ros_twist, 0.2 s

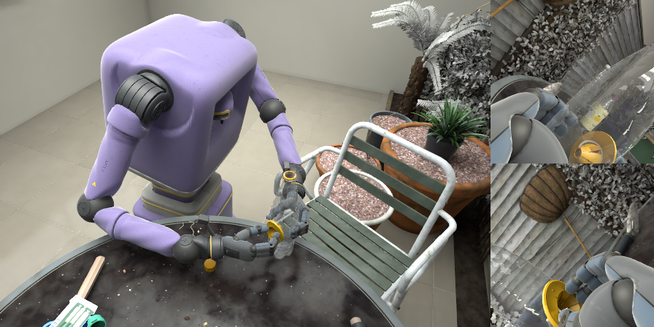R 478 -321 827, 43 90 1, 90 -43 0, 22, tips 18 36 104, 26 73 106, 7 73 106. L 510 -282 831, -35 -93 -7, -94 35 0, 61, tips 17 -3 106, 26 -80 107, 7 -80 107. Camera 651 -874 1515, -30 72 -63, 92 40 2

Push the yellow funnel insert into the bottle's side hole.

right_twist: {linear: {x: 0.000, y: 0.000, z: 0.000}, angular: {x: 0.00, y: 0.00, z: 0.00}}
right_gripper: {position: 0.007}
right_thumb: {thumb_x: -0.005, thumb_y: 0.005, thumb_z: -0.001}
right_index: {index_x: 0.000, index_y: -0.004, index_z: 0.005}
right_middle: {middle_x: 0.000, middle_y: -0.004, middle_z: 0.005}
left_twist: {linear: {x: 0.000, y: 0.000, z: 0.000}, angular: {x: 0.00, y: 0.00, z: 0.00}}
left_gripper: {position: 0.047}
left_thumb: {thumb_x: 0.000, thumb_y: 0.000, thumb_z: 0.000}
left_index: {index_x: 0.000, index_y: 0.000, index_z: 0.000}
left_middle: {middle_x: 0.000, middle_y: 0.000, middle_z: 0.000}
